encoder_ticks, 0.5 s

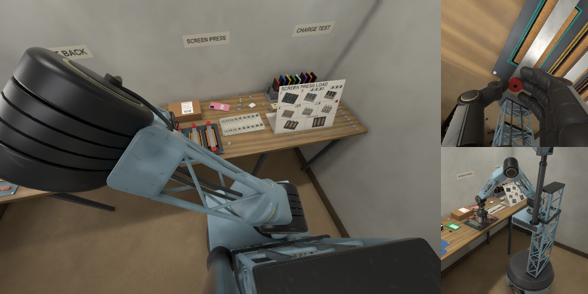R joints -82 40 -48 122 49 39 59, 451 371 58, 0 1 -100, 51 -86 -1, 26, tips 0 -23 175, 30 19 177, 0 26 179, -30 19 177. Torso joints 489. Base. Camera 8 194 805, 52 -7 -85, -14 -99 0
1115,2500,1505,3441,2608,2496,2721,26,0,-23,175,30,19,177,0,26,179,-30,19,177,489,0,0,2048

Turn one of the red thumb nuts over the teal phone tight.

1039,2566,1399,3444,2710,2565,3165,11,0,-19,174,30,20,177,0,20,177,-30,21,177,489,0,0,2049
